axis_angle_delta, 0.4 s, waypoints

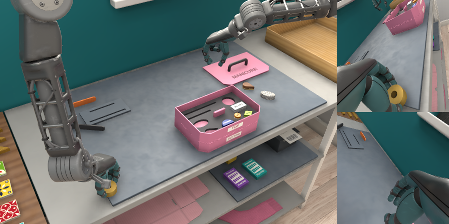R 160 -27 886, 0 0 -100, 85 53 0, 25, tips 15 26 124, 23 66 125, 6 67 125, -10 40 66. L -85 511 789, 0 0 -100, -65 76 0, 38, tips 15 -22 124, 24 -75 125, 6 -74 125, -10 -40 63. Base. Camera -688 683 1560, 66 -40 -64, -52 -86 0

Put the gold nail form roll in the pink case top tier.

right gripper: 2.6; thumb: 0.0 0.0 0.0; index: 0.0 0.0 0.1; middle: 0.0 0.0 0.0; ring: 0.0 0.0 0.0
left position: 0.0 0.0 1.0; gripper: 2.2; thumb: 0.1 -1.2 -0.2; index: -0.1 0.8 -0.1; middle: 0.0 0.6 -0.1; ring: 0.0 0.0 -0.4
base: 0.0 0.0 0.0
